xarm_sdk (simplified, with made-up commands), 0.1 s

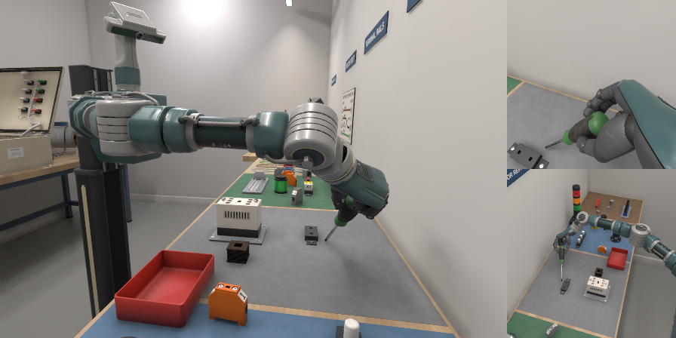R 734 -210 131, -17 62 -77, 97 26 0, 28, tips 15 24 125, 24 66 125, 7 68 126, -10 40 62, -21 40 56. Base. Camera 713 -770 302, -30 94 -19, 95 30 0
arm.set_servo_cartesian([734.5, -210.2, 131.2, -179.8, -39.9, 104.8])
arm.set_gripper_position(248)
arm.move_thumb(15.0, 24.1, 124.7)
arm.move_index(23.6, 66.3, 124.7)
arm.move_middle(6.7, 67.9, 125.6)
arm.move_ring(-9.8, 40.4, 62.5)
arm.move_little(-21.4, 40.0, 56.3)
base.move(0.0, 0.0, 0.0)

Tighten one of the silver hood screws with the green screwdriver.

arm.set_servo_cartesian([734.4, -210.5, 131.2, -179.7, -39.9, 104.8])
arm.set_gripper_position(110)
arm.move_thumb(16.0, 34.1, 122.7)
arm.move_index(23.6, 63.3, 124.7)
arm.move_middle(5.7, 61.9, 123.6)
arm.move_ring(-9.8, 41.4, 61.5)
arm.move_little(-20.9, 39.6, 56.2)
base.move(0.0, 0.1, 0.0)
